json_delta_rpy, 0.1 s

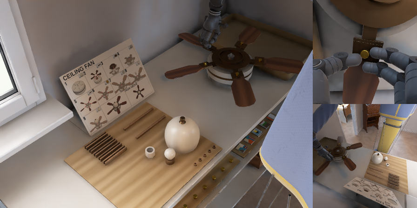R 1018 -380 923, 2 10 -99, -25 96 9, 7, tips 0 -17 159, 15 18 160, -15 6 158. Base. Camera -250 747 1996, 64 -39 -66, -55 -84 -3

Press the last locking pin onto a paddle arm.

{"arm": {"grip": 0.14, "index": {"index_x": 0.0, "index_y": -1.5, "index_z": -0.1}, "middle": {"middle_x": 0.0, "middle_y": 0.7, "middle_z": 1.1}}}
